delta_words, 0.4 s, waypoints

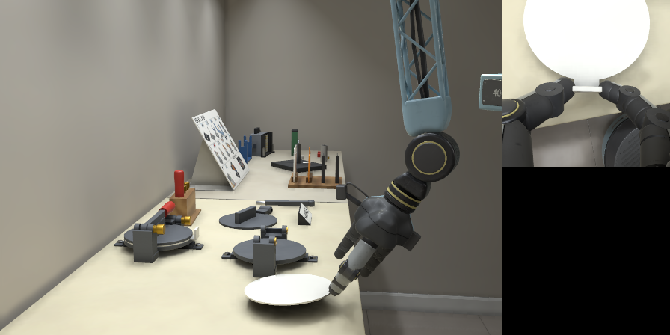R 164 383 1006, -50 85 18, 35 1 94, 25, tips 0 -24 175, 30 106 170, 0 24 177, -30 107 170. Camera 1345, 0 17 99, 100 0 0

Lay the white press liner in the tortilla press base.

R up 11 tipaway 1 close 15t500532484i500489506m500453472r500490505
